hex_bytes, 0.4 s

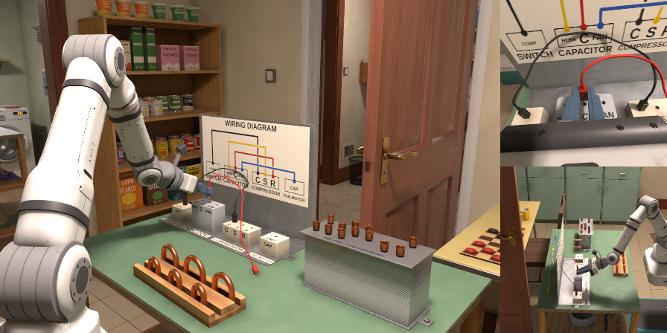R -133 357 1224, 62 45 64, 72 0 -70, 11. Base. Camera 1296, 0 23 97, 100 1 0

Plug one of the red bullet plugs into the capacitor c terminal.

74A8018698038187FFFFA800800800
